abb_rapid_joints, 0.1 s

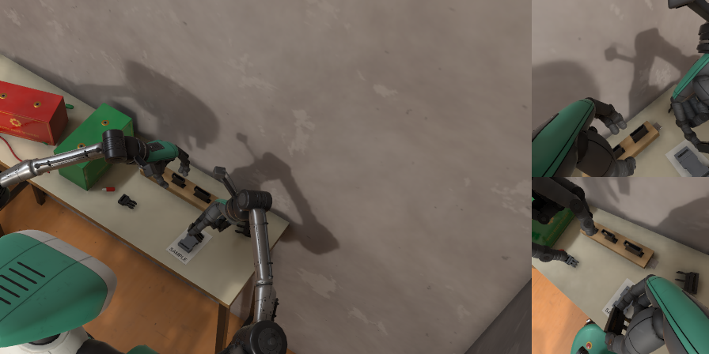R joints 78 29 -58 76 93 -87 44, 534 -32 918, -66 44 -61, 75 30 -60, 21, tips 15 21 124, 16 69 125, 7 45 63, -10 42 56, -22 42 51. L joints 78 41 -57 102 60 -69 42, 598 77 975, 4 -25 -97, -96 26 -10, 41, tips 15 -19 124, 23 -75 126, 6 -75 125, -10 -40 66, -22 -39 58. Torso joints 199. Camera -225 -524 2455, 53 23 -82, 51 -86 9
T_ROB_R: MoveAbsJ [77.7,28.6,-57.8,75.8,92.6,-87.0,44.4], vmax, fine, tool0;
T_ROB_R: g_MoveTo 21.5;
T_ROB_R: Set_thumb [15.2,20.5,124.2];
T_ROB_R: Set_index [15.7,69.1,125.0];
T_ROB_R: Set_middle [6.6,44.9,62.9];
T_ROB_R: Set_ring [-10.4,42.0,56.0];
T_ROB_R: Set_little [-22.1,42.1,50.6];
T_ROB_L: MoveAbsJ [78.5,41.3,-56.6,101.6,60.0,-69.4,41.5], vmax, fine, tool0;
T_ROB_L: g_MoveTo 41.4;
T_ROB_L: Set_thumb [14.5,-18.7,124.4];
T_ROB_L: Set_index [23.5,-75.2,125.7];
T_ROB_L: Set_middle [6.0,-74.9,125.1];
T_ROB_L: Set_ring [-9.7,-40.2,65.7];
T_ROB_L: Set_little [-21.5,-39.1,58.2];
Set_torso [198.8];

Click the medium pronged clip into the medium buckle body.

T_ROB_R: MoveAbsJ [77.3,23.3,-55.3,66.6,100.2,-91.3,40.3], vmax, fine, tool0;
T_ROB_R: g_MoveTo 6.5;
T_ROB_R: Set_thumb [16.3,35.9,121.2];
T_ROB_R: Set_index [17.5,53.7,121.1];
T_ROB_R: Set_middle [6.6,45.0,62.8];
T_ROB_R: Set_ring [-10.7,42.3,55.8];
T_ROB_R: Set_little [-21.5,41.7,50.8];
T_ROB_L: MoveAbsJ [71.3,46.4,-51.1,109.6,69.1,-60.8,38.5], vmax, fine, tool0;
T_ROB_L: Set_thumb [14.6,-18.8,124.4];
T_ROB_L: Set_index [23.5,-75.3,125.7];
T_ROB_L: Set_middle [6.0,-75.0,125.0];
T_ROB_L: Set_ring [-9.8,-40.3,65.4];
T_ROB_L: Set_little [-21.4,-39.1,59.0];
